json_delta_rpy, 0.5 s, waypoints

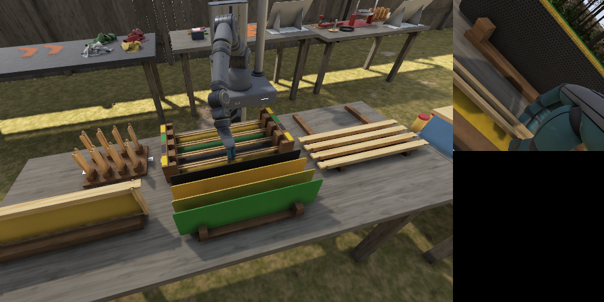R 575 -193 46, 0 0 -100, 100 -3 0, 21, tips 12 23 105, 18 56 105, 3 57 106. Base. Camera 1129 -328 613, -71 16 -69, 25 97 -3

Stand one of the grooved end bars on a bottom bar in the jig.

{"arm": {"position": {"x": -15.1, "y": -17.8, "z": 52.5}, "rotation": {"roll": -0.5, "pitch": -0.6, "yaw": -11.3}, "grip": 0.25, "thumb": {"thumb_x": 0.3, "thumb_y": 0.2, "thumb_z": 0.0}, "index": {"index_x": 0.0, "index_y": -0.3, "index_z": -0.1}, "middle": {"middle_x": -0.2, "middle_y": -0.2, "middle_z": -0.3}}, "base": {"forward": 0.0, "left": 0.1, "turn_left": 0.0}}
